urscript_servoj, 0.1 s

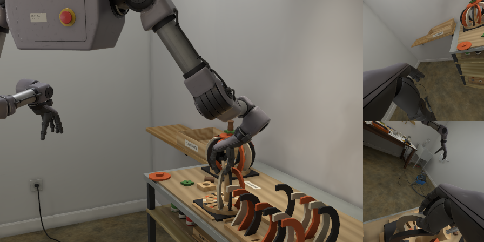R joints -3 34 82 76 -83 -95, 338 -381 181, -1 7 -100, 10 99 7, 14, tips 15 32 124, 22 61 125, 5 61 125, -11 40 66, -27 37 59. L joints -20 14 117 9 -59 7, 372 325 259, 0 0 -100, -100 0 0, 96, tips 15 12 123, 26 -105 124, 5 -106 125, -16 -106 122, -40 -102 103. Torso joints 789. Base. Camera -1172 -693 697, 93 28 -21, 29 -96 0
servoj([-0.0515, 0.5890, 1.4365, 1.3197, -1.4431, -1.6497]) # right
rq_move(219) # right
set_thumb([0.015, 0.032, 0.124]) # right
set_index([0.022, 0.061, 0.125]) # right
set_middle([0.005, 0.061, 0.125]) # right
set_ring([-0.011, 0.040, 0.066]) # right
set_little([-0.027, 0.037, 0.059]) # right
servoj([-0.3545, 0.2370, 2.0414, 0.1485, -1.0333, 0.1243]) # left
rq_move(0) # left
set_thumb([0.015, 0.012, 0.123]) # left
set_index([0.026, -0.105, 0.124]) # left
set_middle([0.005, -0.106, 0.125]) # left
set_ring([-0.016, -0.106, 0.122]) # left
set_little([-0.040, -0.102, 0.103]) # left
set_torso([0.789])
set_base([0.000, 0.000, 0.0000])

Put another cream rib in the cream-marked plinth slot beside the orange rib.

servoj([-0.1711, 0.6904, 1.5741, 1.4097, -1.3168, -1.5172]) # right
rq_move(209) # right
set_thumb([0.015, 0.030, 0.124]) # right
set_index([0.022, 0.063, 0.125]) # right
set_middle([0.005, 0.063, 0.125]) # right
set_ring([-0.012, 0.041, 0.065]) # right
set_little([-0.027, 0.038, 0.060]) # right
servoj([-0.3550, 0.2359, 2.0415, 0.1476, -1.0331, 0.1238]) # left
set_base([0.000, 0.000, -0.0001])
